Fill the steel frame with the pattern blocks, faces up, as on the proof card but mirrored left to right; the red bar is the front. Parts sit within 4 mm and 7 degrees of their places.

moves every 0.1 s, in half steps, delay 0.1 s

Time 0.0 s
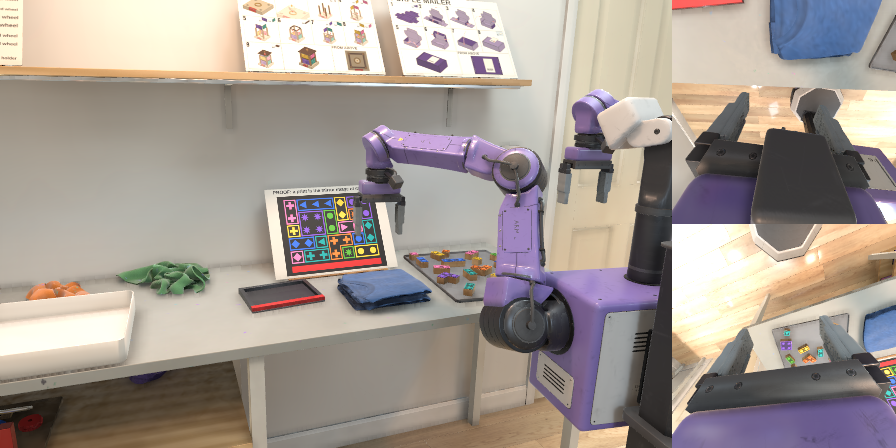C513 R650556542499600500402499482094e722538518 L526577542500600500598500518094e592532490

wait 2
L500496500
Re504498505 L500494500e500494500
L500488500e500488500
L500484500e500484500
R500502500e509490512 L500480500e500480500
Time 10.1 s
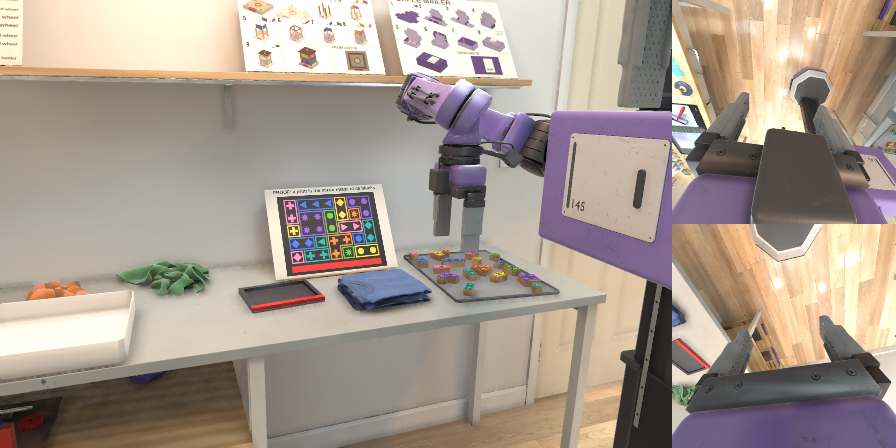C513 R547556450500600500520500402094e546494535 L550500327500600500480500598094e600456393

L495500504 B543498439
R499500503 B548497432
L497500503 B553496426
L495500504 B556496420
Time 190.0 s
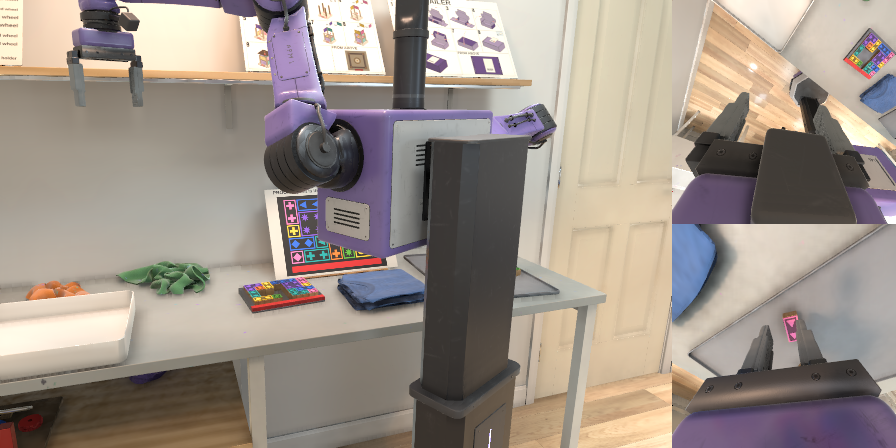C513 R582617624500600500512500599034e631511579 L393500485500600500572500570094e476456479

R520528507
R508520503
R505512502
hold
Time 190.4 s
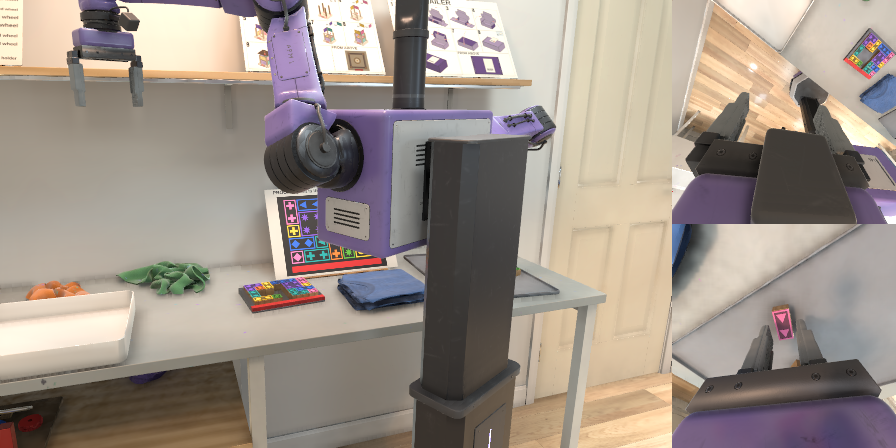C513 R585621626500600500509500600034e630512580 L393500485500600500572500570094e476456479

hold
hold
R499514498
R501526497
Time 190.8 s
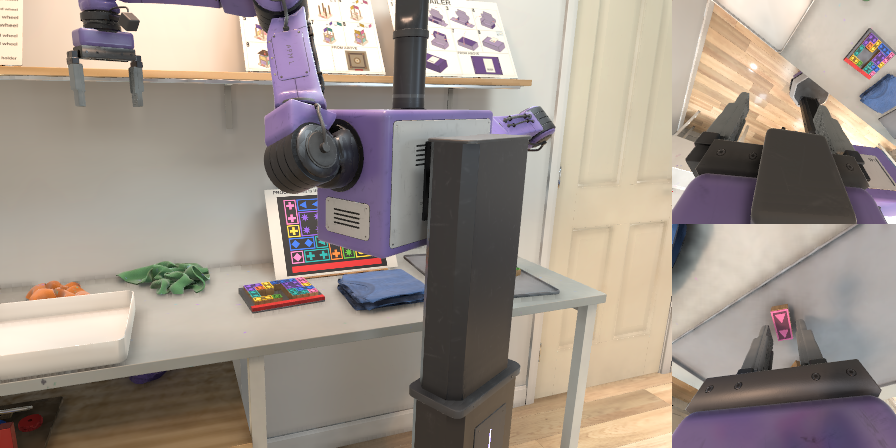C513 R585622626500600500509500600034e630513580 L393500485500600500572500570094e476456479

R501532497
R501528497
hold
R499508498
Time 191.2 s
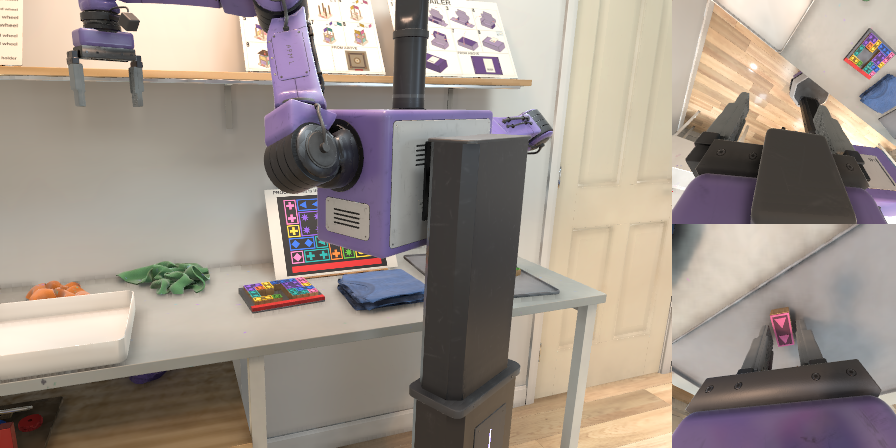C513 R585627626500600500509500600034e629515581 L393500486500600500572500570094e476456479

hold
hold
hold
R500500500500500500493
hold
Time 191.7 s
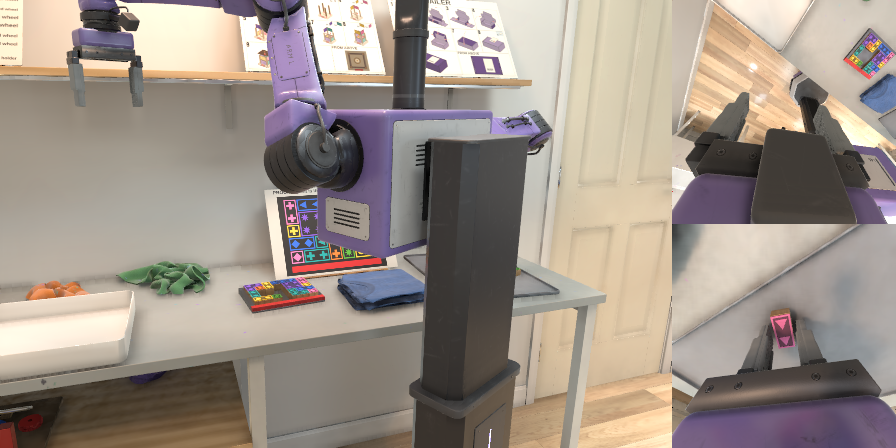C513 R585627626500600500509500600027e629515582 L393500485500600500572500570094e476456479

R500500500500500500493
hold
R500496500500500500493
R500482500
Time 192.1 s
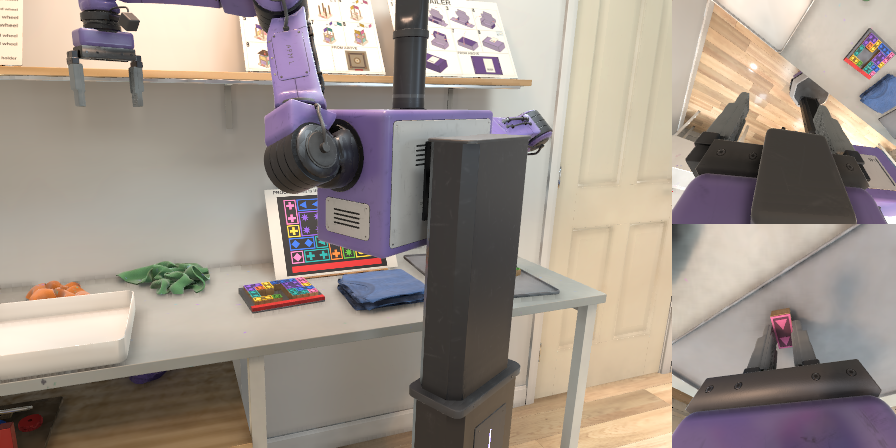C513 R585627626500600500509500600024e629515582 L393500485500600500572500570094e476456479

R497464499
R487442494500506500500
R471426488500516500500e509468484
R445422476499534498500e504472490
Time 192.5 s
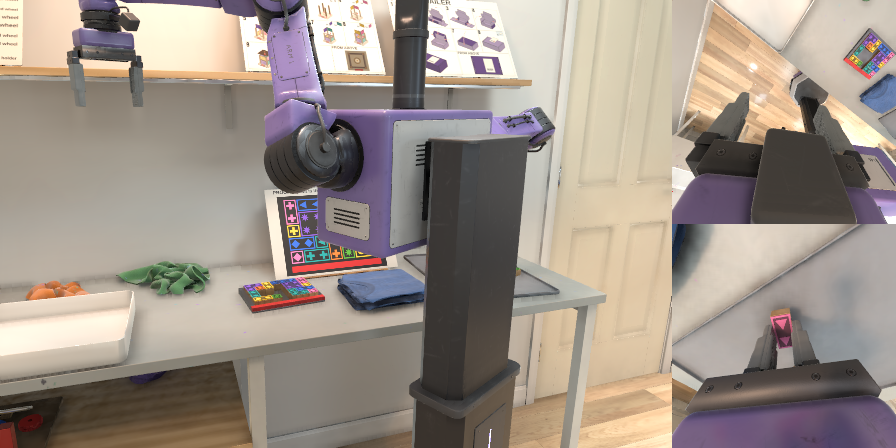C513 R584620625499600500512500599024e631512579 L393500486500600500572500570094e476456479

R421426464499550498500
R396442455499562498500
R380458447500568500500
R372476443500572500500
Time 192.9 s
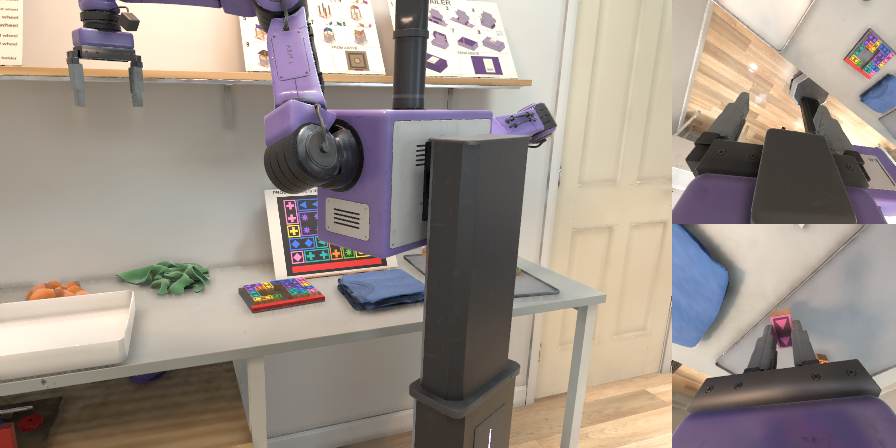C513 R570610619500600500540500592024e630511580 L393500485500600500572500570094e476456479

R369486442500572500500
R367494441500574500500
R367496441501574502500
R364498440501574502500
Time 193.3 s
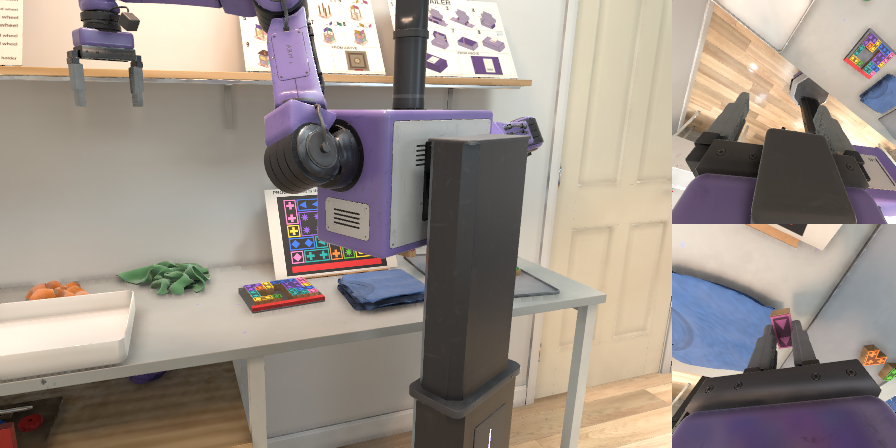C513 R549608610501600500572500570024e623522588 L393500485500600500572500570094e476456479

R367498441501574502500e418590548
R365500442500574500500e406592546
R367500441500574500500e397594539
R366500439500574500500
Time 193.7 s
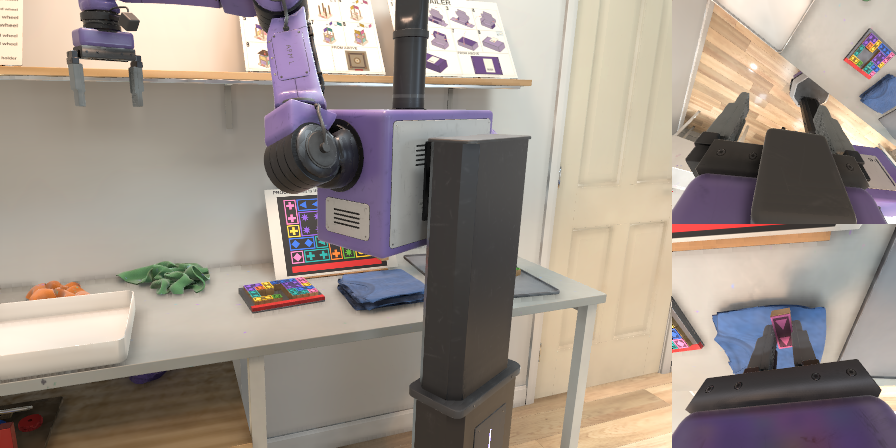C513 R528608602500600500593500536024e610536595 L393500485500600500572500570094e476456479

R366500439500572500500
R366498439501572502500
R367500441501572502500
R367498441501574502500
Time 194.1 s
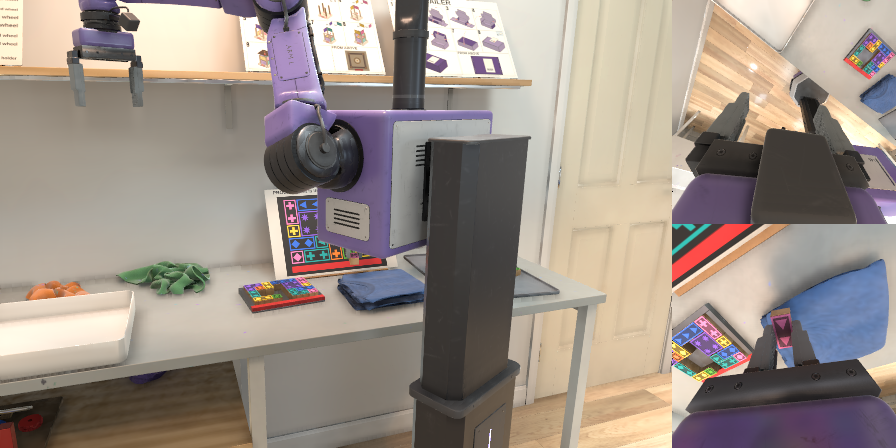C513 R507608593500600500600500498024e591547599 L393500485500600500572500570094e476456479

R367500441500574500500
R366498439500574500500e360550478
R366498439500574500500
R366498439501572502500
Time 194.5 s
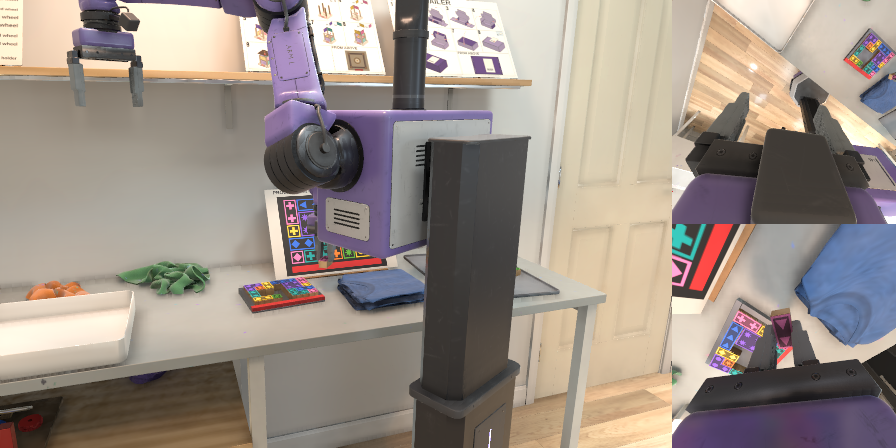C513 R487608584501600500591499459024e569555597 L393500486500600500572500570094e476456479

R369500440501572502500
R372504443501572502500
R380512447501572502500
R395524453501564502500
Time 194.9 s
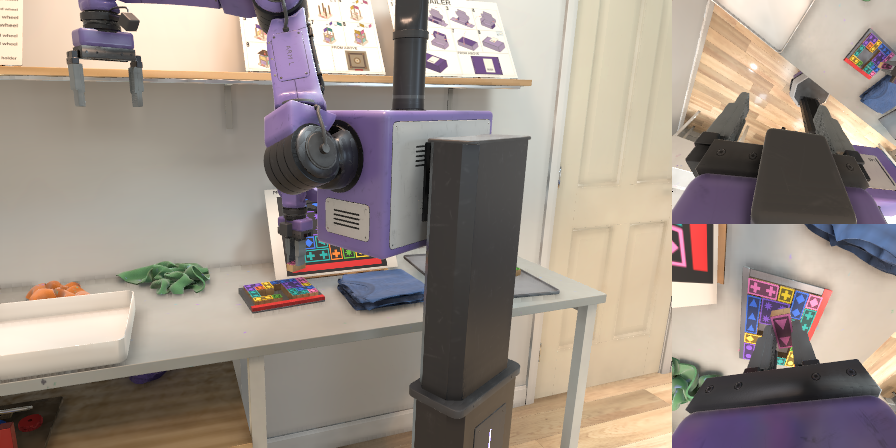C513 R466609576501600500569499428024e549559589 L393500485500600500572500570094e476456479

R411534460501556502500
R434542470501542502500
R453544478501532502500
R471542486501520502500
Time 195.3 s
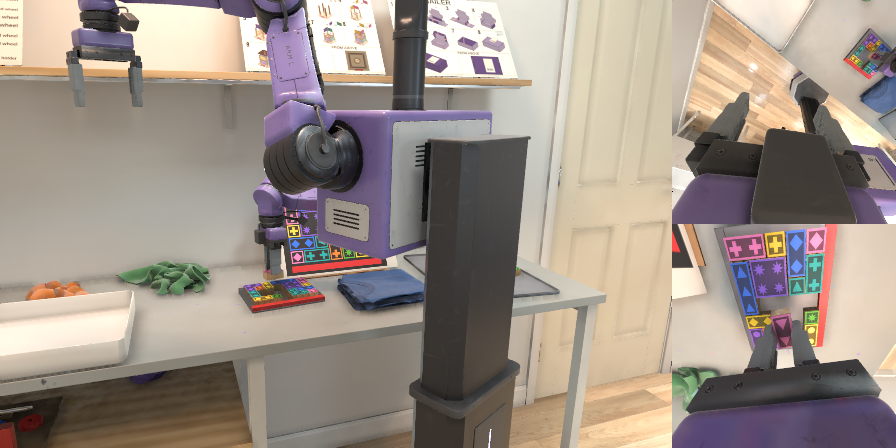C513 R454614570501600500547500412024e537562580 L393500485500600500572500570094e476456479

R483536494501512502500
R491526499
R498518501
hold
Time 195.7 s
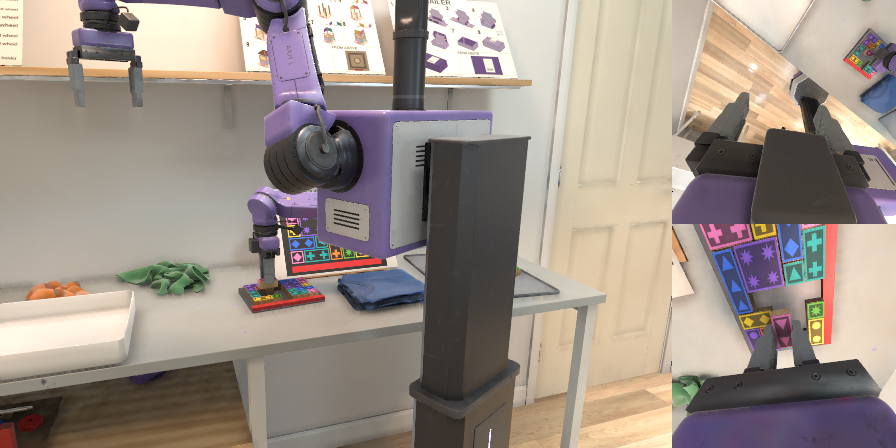C513 R452619569500600500543500410024e535563577 L393500485500600500572500570094e476456479

R500504500
hold
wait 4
R500500500501502497500
R500502500502502495500
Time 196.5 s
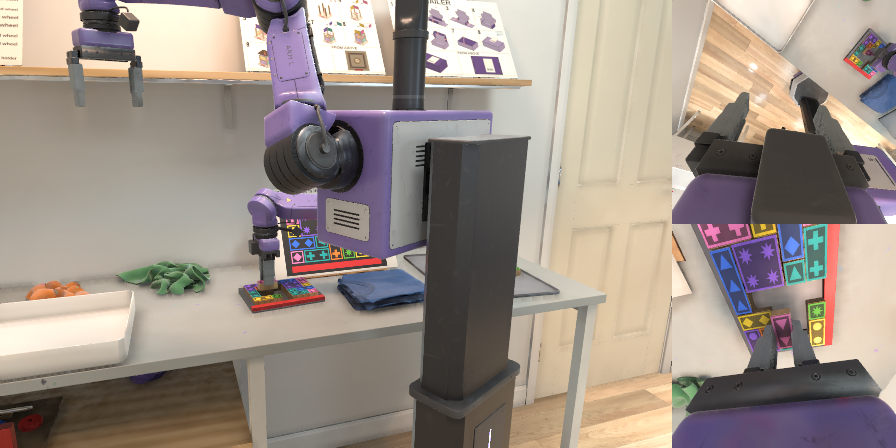C513 R452619569500600500543500410024e535564577 L393500485500600500572500570094e476456479

R500504500
R498506501
R500510500
R500516500
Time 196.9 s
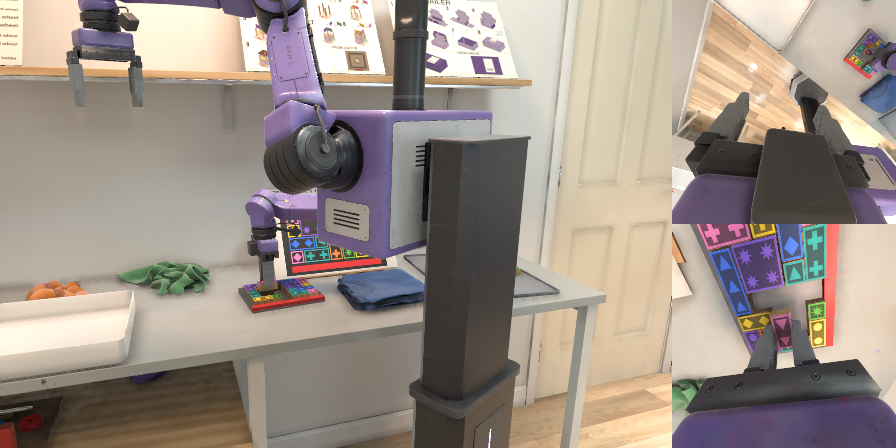C513 R451620569502600501542500409024e534563576 L393500485500600500572500570094e476456479

R498516501
R496514501
R496514501
R498516501
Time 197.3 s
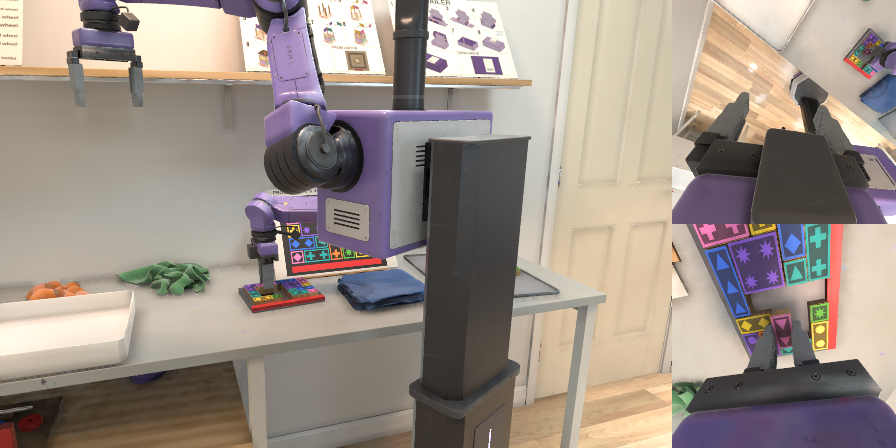C513 R451623569502600501542500409024e534564575 L393500485500600500572500570094e476456479

R498514501
R498512501
hold
R500504500
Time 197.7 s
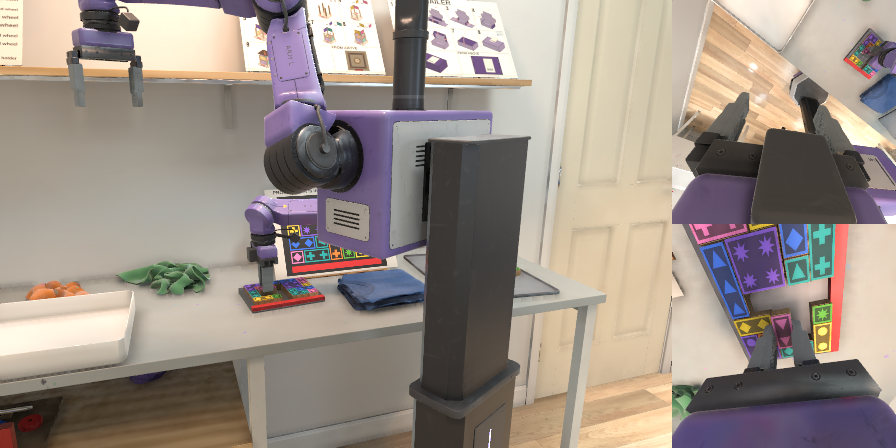C513 R451625570502600501542500409024e533564574 L393500485500600500572500570094e476456479

hold
hold
R500500500500500500510
hold
hold
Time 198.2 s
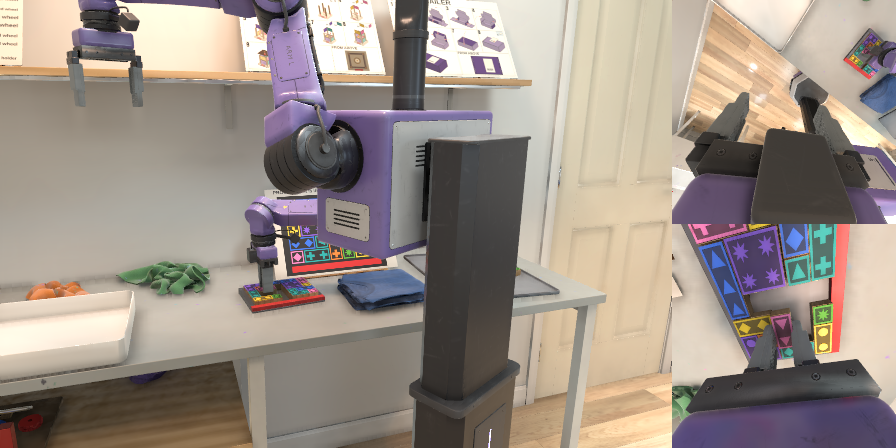C513 R451625570502600501542500409034e533564574 L393500485500600500572500570094e476456479

hold
R500494500
R502482499
R512468504500496500500
R530456510500492500500
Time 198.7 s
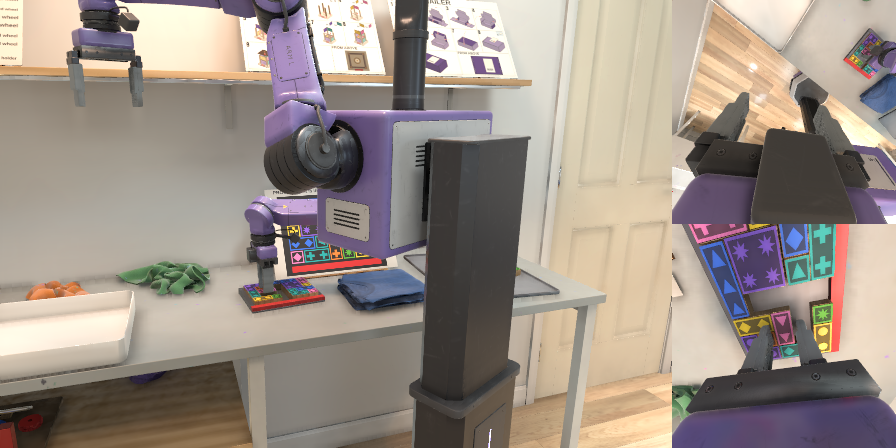C513 R451624570502600501542500409034e534564575 L393500485500600500572500570094e476456479

R557450518500484500500
R588450527500476500500e582498564
R615458536499468498500
R632468540499464498500
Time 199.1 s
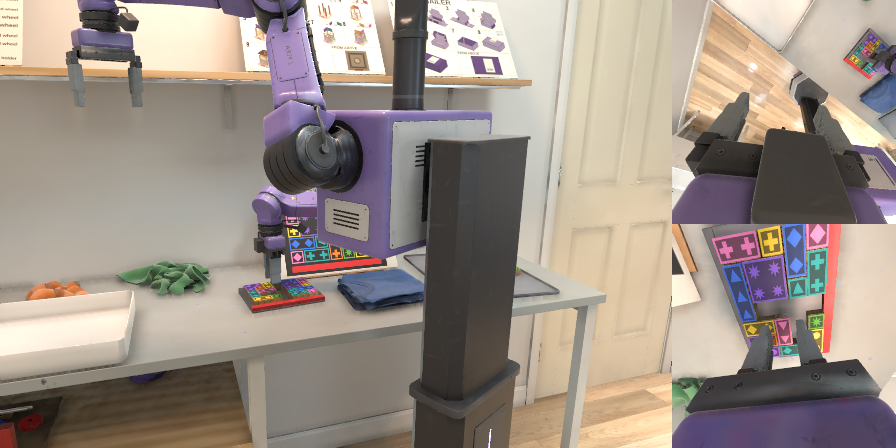C513 R459616572501600502550501413034e544563584 L393500485500600500572500570094e476456479

R642478543499462498500
R644488544499462498500
R646494543499462498500
R646498543497462499500
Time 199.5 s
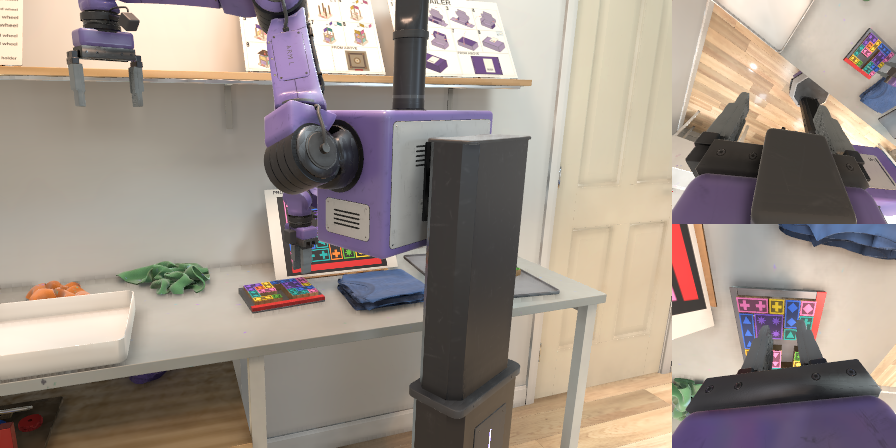C513 R481613579501600502566501425034e566561593 L393500485500600500572500570094e476456479

R646500543499462498500
R647500545499462498500
R647500545499464498500
R647500545499462498500e648438493
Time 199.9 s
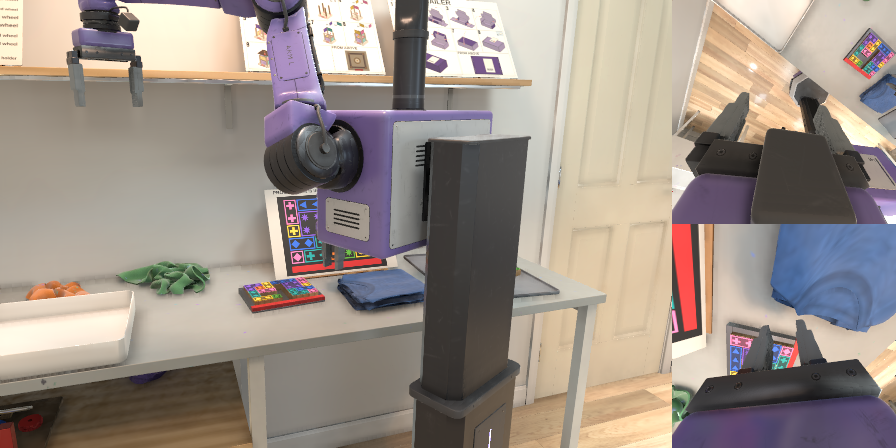C513 R503613585500600502580501440034e589555596 L393500485500600500572500570094e476456479

R646500543499464498500e643422486
R644500544499462498500
R644500544499462498500
R642500545497462499500
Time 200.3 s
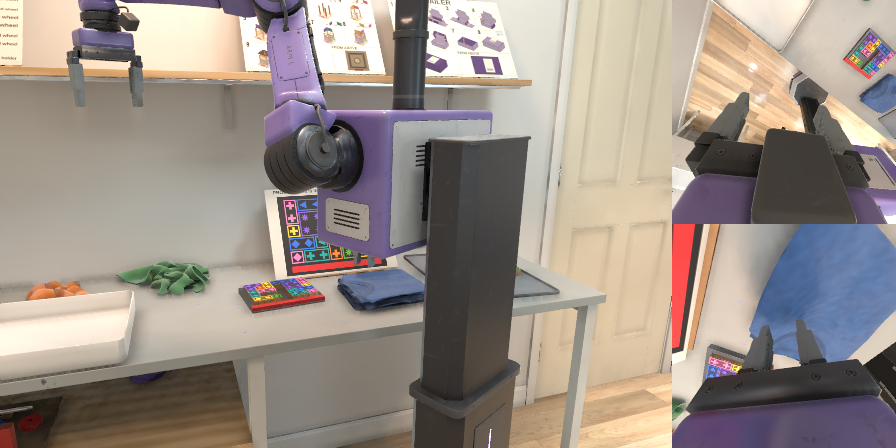C513 R526613592500600501590500457034e611541593 L393500485500600500572500570094e476456479

R642498545498464501500
R642498545498464501500
R644498544500464500500
R644500542500464500500
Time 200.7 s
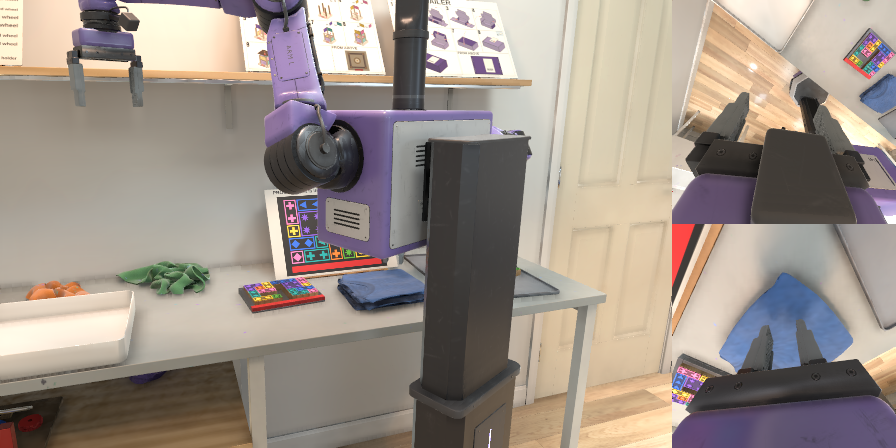C513 R548613598500600501597500476034e625519586 L393500485500600500572500570094e476456479

R644498544500464500500
R642498545500464500500
R643498546499464498500
R645500546499464498500e513428452
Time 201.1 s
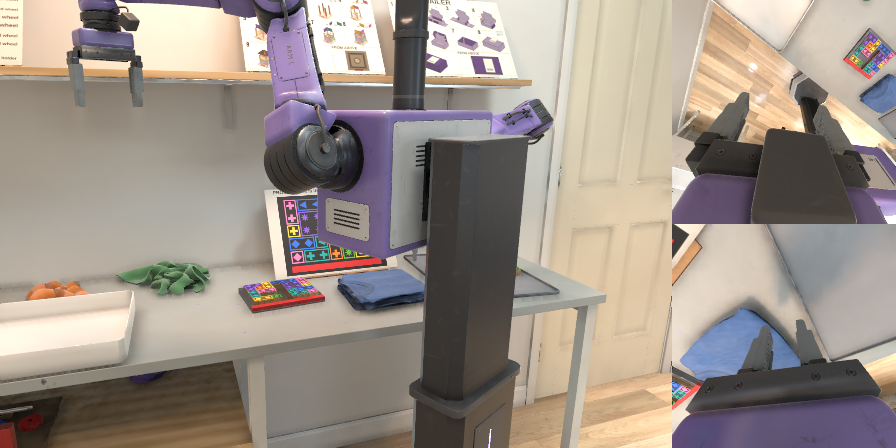C513 R570613605500600501600500495034e630503577 L393500485500600500572500570094e476456479

R645500546499462498500
R644500544500462500500
R644498544500462500500
R644498544500462500500e510478470
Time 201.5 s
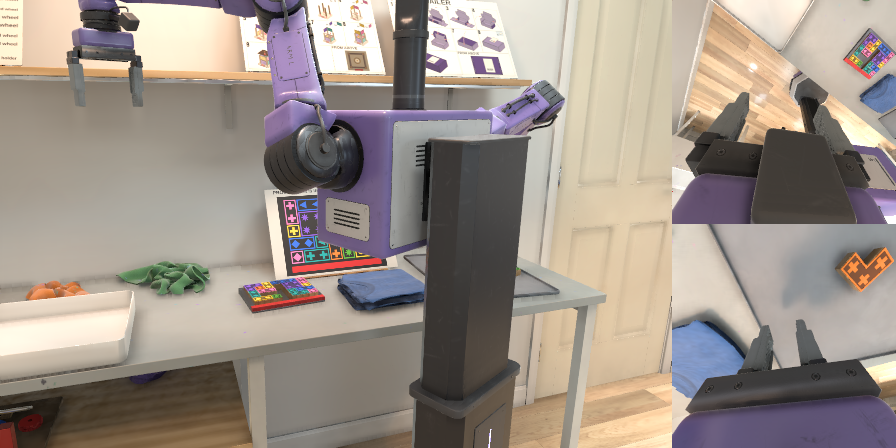C513 R593613611500600500599500515034e632495570 L393500485500600500572500570094e476456479

R644498544500462500500e511490474
R644500544500462500500e512500480
R640502543500464500500e515512483
R635506541500464500500e516524492
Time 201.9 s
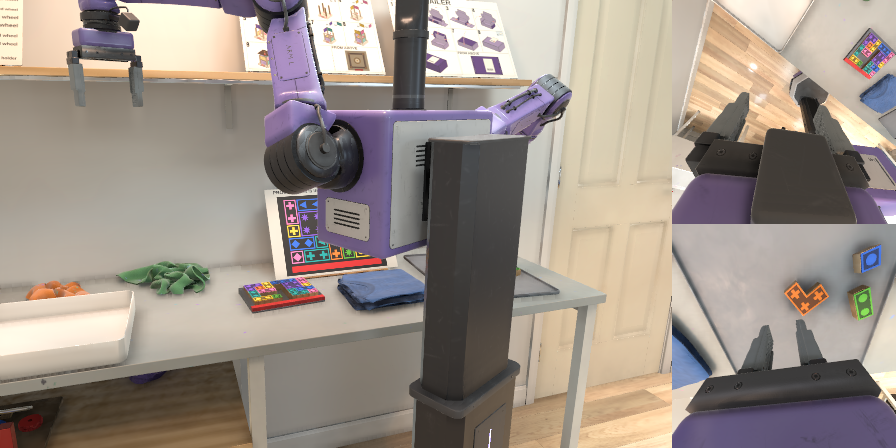C513 R615613618500600500594501534034e634494567 L393500485500600500572500570094e476456479

R622512537500464500500e514530499
R606522533502468499500
R586530526501474497500
R564534520501480497500
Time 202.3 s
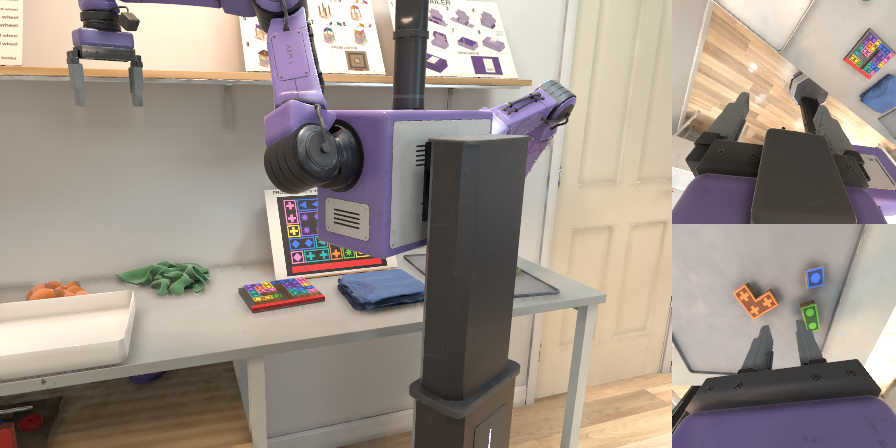C513 R632614623499600500587501549034e636497566 L393500485500600500572500570094e476456479

R544534513501486497500
R527530509
R514524503500496500500
R507516502500498500500
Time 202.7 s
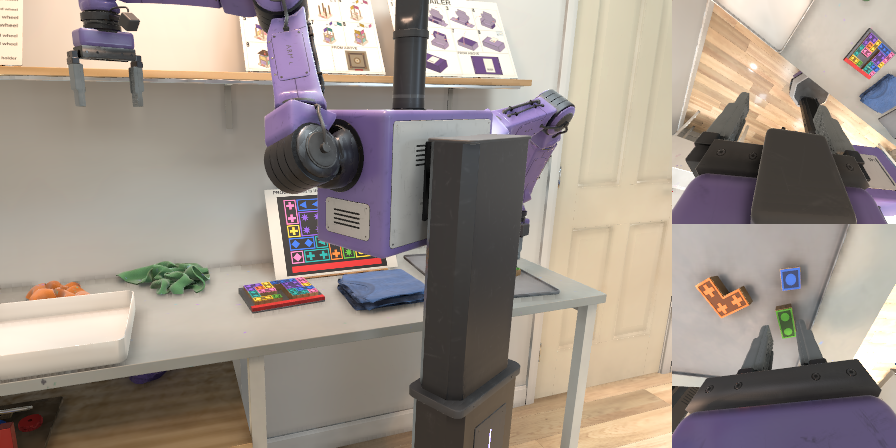C513 R641620625500600500582500557034e636504569 L393500486500600500572500570094e476456479

hold
hold
hold
hold
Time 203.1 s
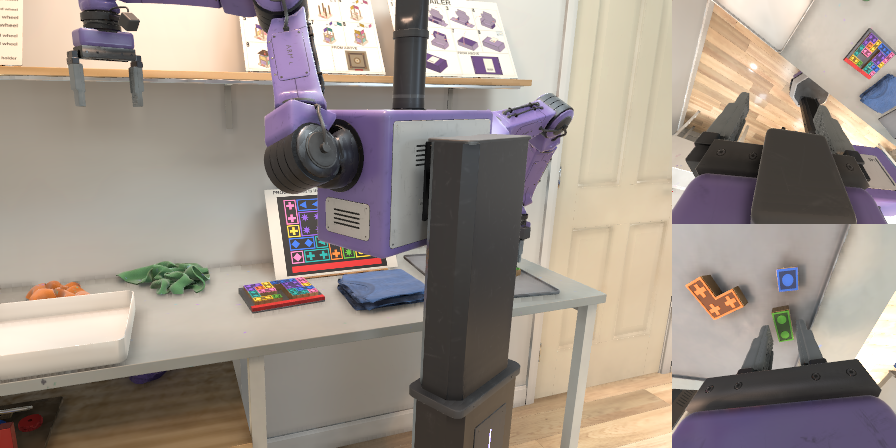C513 R642622626500600500582500558034e636505569 L393500485500600500572500570094e476456479

R499514498
R500526496
R500532496
R499526498
R500516500
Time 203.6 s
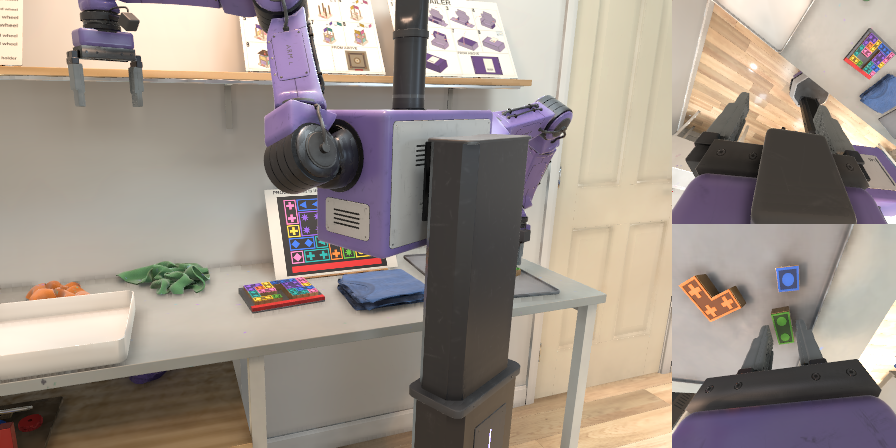C513 R642625625500600500582500558034e636507571 L393500485500600500572500570094e476456479

hold
hold
hold
R500500500500498500493
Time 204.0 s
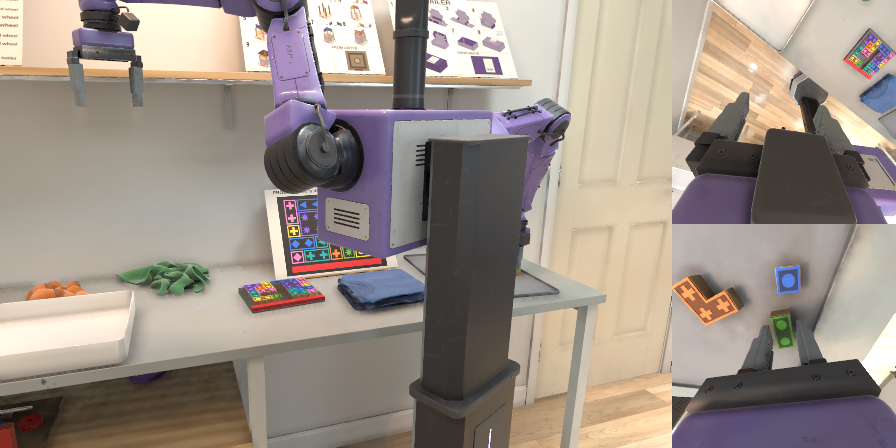C513 R642627625500600500582500558034e636508571 L393500485500600500572500570094e476456479

hold
R500500500500500500493
hold
R499496498
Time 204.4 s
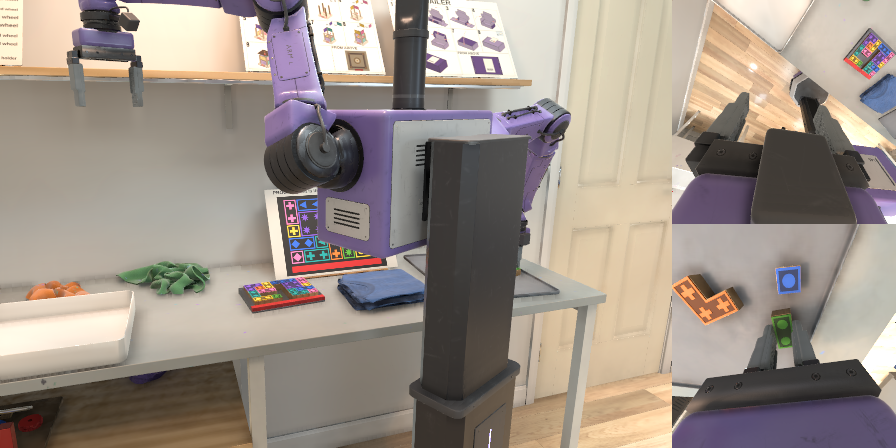C513 R642627625500600500581500558025e636508571 L393500485500600500572500570094e476456479

R499482498
R497464499500500500493
R486442497500500500504e502458478
R468426491e502446471
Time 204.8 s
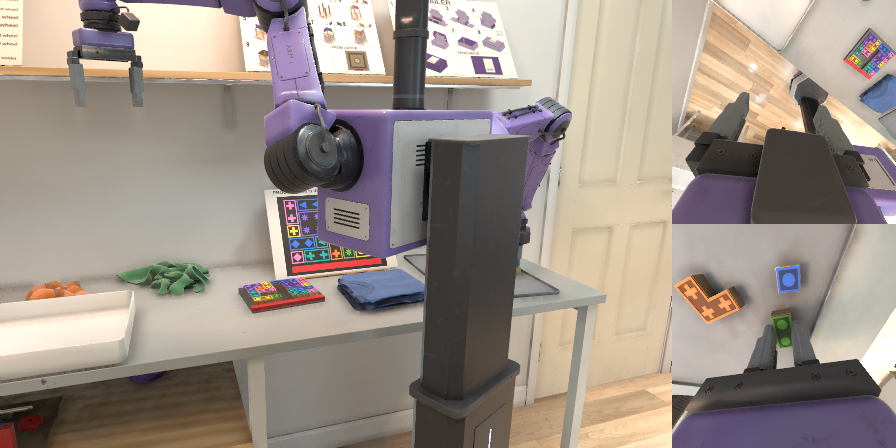C513 R642624625500600500582500558024e636505569 L393500486500600500572500570094e476456479

R440422483500502500500e496436469
R410426473e493436471
R383442467e487442479
R366458461498504501500e486454491
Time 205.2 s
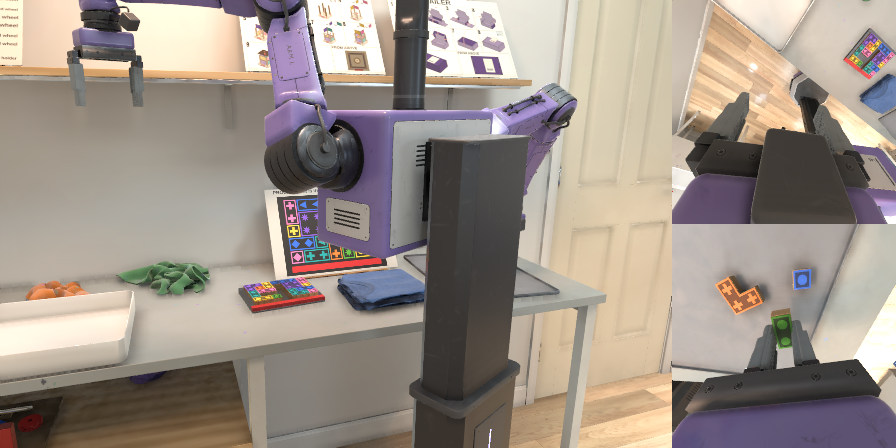C513 R633612623500600500582500557024e635495565 L393500485500600500572500570094e476456479

R356476458e484468502
R352488458498504501500e484480513
R350494458500504500500e482492524
R350498458500504500500e484504530
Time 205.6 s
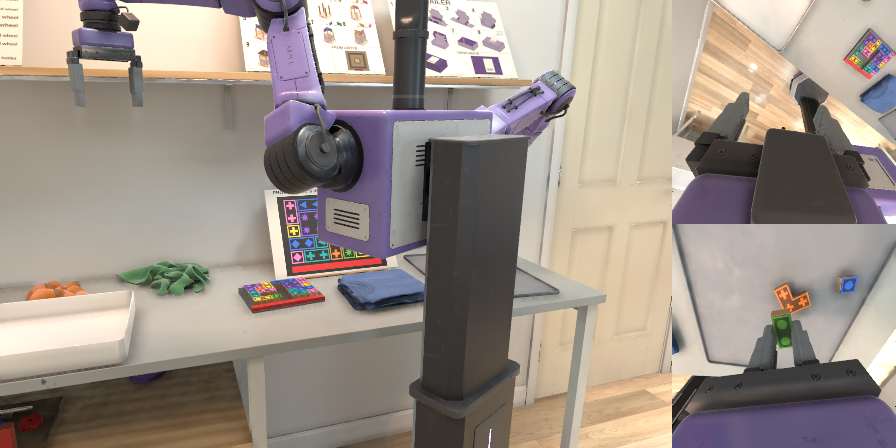C513 R611608617500600500583500555024e633491566 L393500485500600500572500570094e476456479

R349498456501504502500e486516536
R351500456501504502500e485530543
R351500456501504502500e488542546
R352500458500504500500e484556556
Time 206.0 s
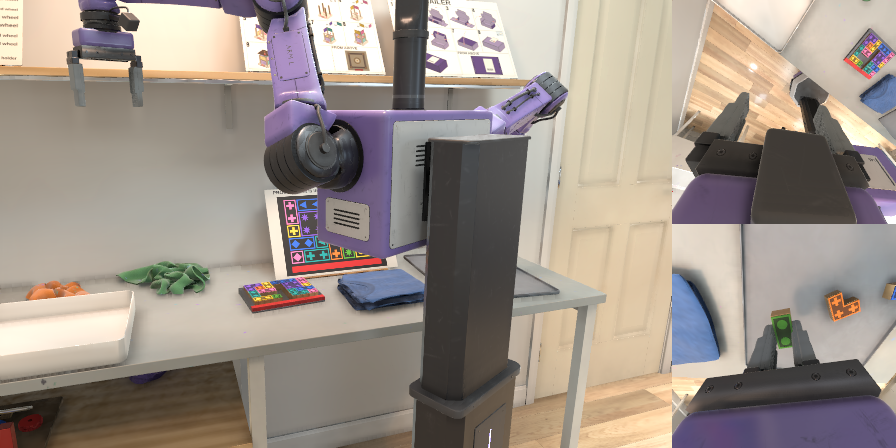C513 R587608611500600500584500554024e630494572 L393500485500600500572500570094e476456479

R352500458500504500500
R352500458500506500500
R352500458
R352500458501506502500
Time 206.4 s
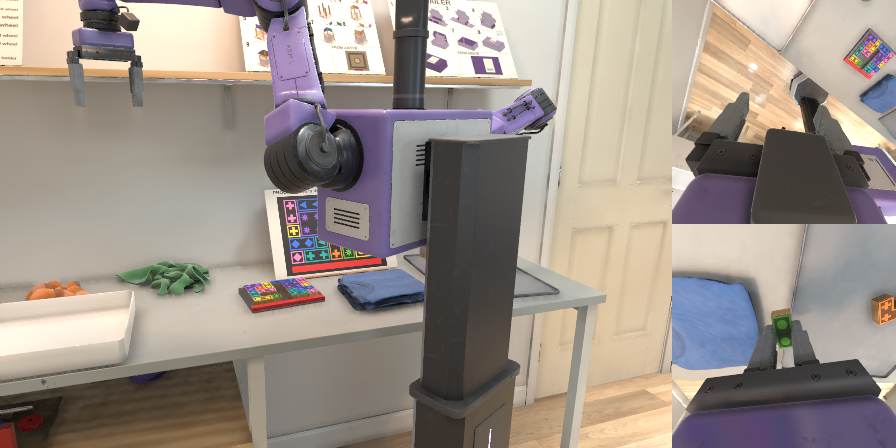C513 R564608605501600500586499552024e628507582 L393500485500600500572500570094e476456479

R350498458
R350498458501504502500
R350498458501504502500e408644551
R349498456501504502500
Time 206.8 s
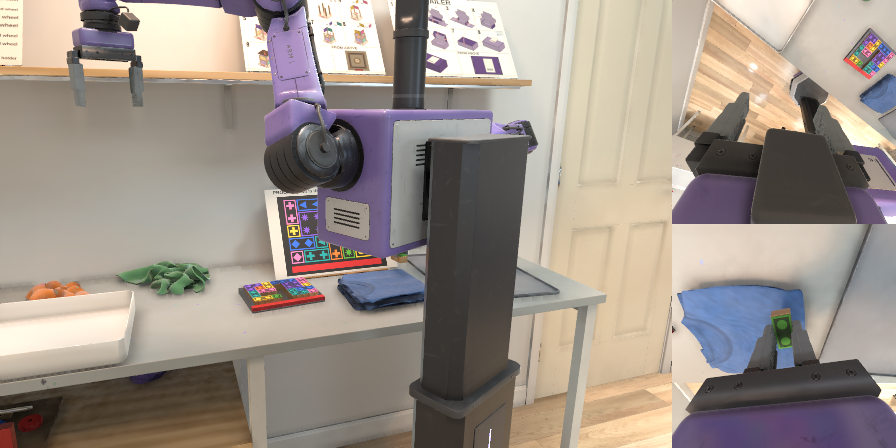C513 R544608599500600500587500550024e622524589 L393500485500600500572500570094e476456479

R349498456500504500500
R349498456500504500500
R351500456500504500500
R351500456e351570514
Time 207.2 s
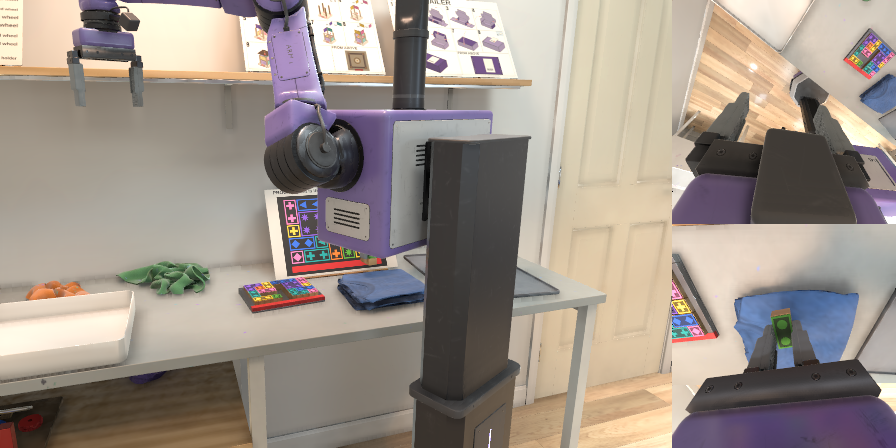C513 R518608592500600499588500548024e598546597 L393500485500600500572500570094e476456479

R351500456501504502500
R351498456501504502500
R351498456
R354500457501504502500
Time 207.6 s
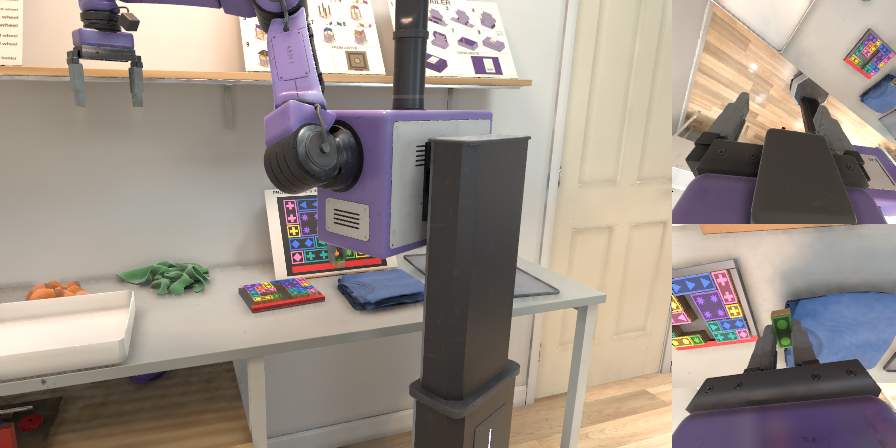C513 R495608586500600500589500546024e575554598 L393500485500600500572500570094e476456479

R358504457501504502500
R366512461
R383522467501504502500e386514453
R403534472e407518451
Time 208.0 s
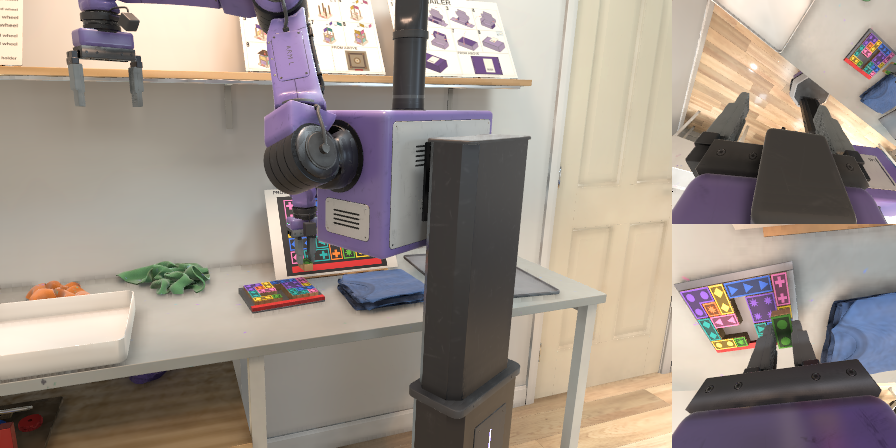C513 R472609580501600500590500544024e553556593 L393500485500600500572500570094e476456479

R425542478
R447546485501502502500
R466542490
R481536497
